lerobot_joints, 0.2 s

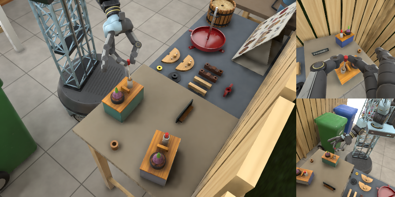R joints 35 28 -7 142 8 -48 89, 511 -444 250, 55 -66 -52, -75 -66 4, 7, tips 0 -16 176, 30 96 176, 0 14 178, -30 95 176. Torso joints 620. Camera 775 -1031 901, -17 55 -82, 95 32 2
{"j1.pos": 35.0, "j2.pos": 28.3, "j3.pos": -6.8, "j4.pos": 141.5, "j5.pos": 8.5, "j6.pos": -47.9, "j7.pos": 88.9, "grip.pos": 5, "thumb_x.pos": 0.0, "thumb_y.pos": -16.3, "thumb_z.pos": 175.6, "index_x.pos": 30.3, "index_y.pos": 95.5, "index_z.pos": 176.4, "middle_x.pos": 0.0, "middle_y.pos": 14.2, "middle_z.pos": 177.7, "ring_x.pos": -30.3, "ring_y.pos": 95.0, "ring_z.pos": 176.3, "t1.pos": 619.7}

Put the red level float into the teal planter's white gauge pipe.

{"j1.pos": 35.5, "j2.pos": 34.4, "j3.pos": -6.1, "j4.pos": 141.0, "j5.pos": 8.1, "j6.pos": -53.5, "j7.pos": 90.2, "grip.pos": 0, "thumb_x.pos": 0.0, "thumb_y.pos": -8.4, "thumb_z.pos": 172.1, "index_x.pos": 30.3, "index_y.pos": 95.4, "index_z.pos": 176.4, "middle_x.pos": 0.0, "middle_y.pos": 0.4, "middle_z.pos": 172.4, "ring_x.pos": -30.3, "ring_y.pos": 95.7, "ring_z.pos": 175.8, "t1.pos": 619.5}
